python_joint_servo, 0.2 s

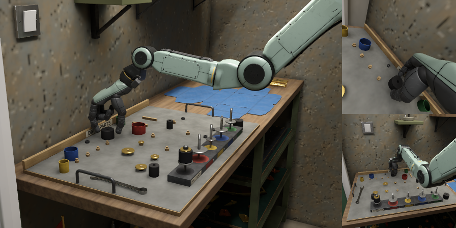R joints -16 35 63 9 -62 -15, 759 249 45, 0 0 -100, 87 50 0, 31, tips 20 22 149, 20 90 150, 8 52 89, -13 48 80. Torso joints 711. Base. Camera -164 1154 514, 57 -76 -31, -80 -60 1
arm.servo_j([-0.286, 0.611, 1.100, 0.158, -1.089, -0.267])
arm.gripper.move(0.031)
arm.move_thumb(0.020, 0.022, 0.149)
arm.move_index(0.020, 0.090, 0.150)
arm.move_middle(0.008, 0.052, 0.089)
arm.move_ring(-0.013, 0.048, 0.080)
torso.move(0.711)
base.move(0.000, 0.000, 0.000)

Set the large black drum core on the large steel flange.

arm.servo_j([-0.286, 0.609, 1.099, 0.158, -1.083, -0.267])
arm.gripper.move(0.030)
arm.move_thumb(0.020, 0.022, 0.148)
arm.move_index(0.019, 0.090, 0.149)
arm.move_middle(0.008, 0.053, 0.089)
arm.move_ring(-0.013, 0.049, 0.080)
